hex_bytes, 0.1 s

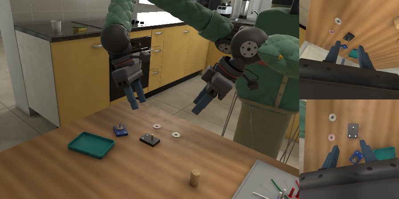R -15 333 674, 38 90 -20, -34 -6 -94, 53. L 157 296 599, -44 88 17, -24 7 -97, 44. Camera 455, 3 43 90, 100 -6 0

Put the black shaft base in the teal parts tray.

7FD8168AA7C88218A78447E57BA8518267DA8BB9AA
